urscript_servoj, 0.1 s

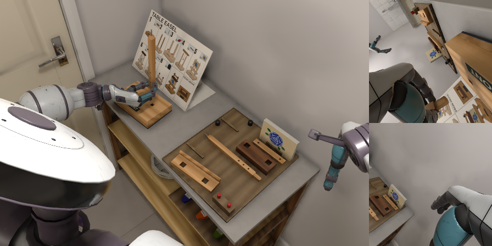R joints 9 110 12 127 81 -54 50, 576 -387 421, 0 0 -100, 100 0 0, 119, tips 21 -14 152, 30 130 154, 6 130 155. L joints 44 61 -46 87 -6 32 -22, 781 353 155, 98 -21 -6, 21 98 0, 14, tips 21 -41 153, 29 -75 155, 6 -76 154. Torso joints 521. Base. Camera -27 -307 1129, 55 34 -76, 52 -86 0
servoj([0.1630, 1.9277, 0.2108, 2.2143, 1.4127, -0.9446, 0.8723]) # right
rq_move(0) # right
set_thumb([0.021, -0.014, 0.152]) # right
set_index([0.030, 0.130, 0.154]) # right
set_middle([0.006, 0.130, 0.155]) # right
servoj([0.7731, 1.0649, -0.8049, 1.5268, -0.1060, 0.5666, -0.3903]) # left
rq_move(224) # left
set_thumb([0.021, -0.041, 0.153]) # left
set_index([0.029, -0.075, 0.155]) # left
set_middle([0.006, -0.076, 0.154]) # left
set_torso([0.521])
set_base([0.000, 0.000, 0.0000])

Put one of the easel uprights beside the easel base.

servoj([0.1639, 1.9270, 0.2102, 2.2146, 1.4126, -0.9452, 0.8721]) # right
servoj([0.7517, 1.0574, -0.7871, 1.5220, -0.0981, 0.5771, -0.4161]) # left
rq_move(255) # left
set_thumb([0.024, -0.063, 0.146]) # left
set_index([0.029, -0.061, 0.150]) # left
set_middle([0.006, -0.070, 0.151]) # left
set_base([0.000, 0.000, -0.0002])
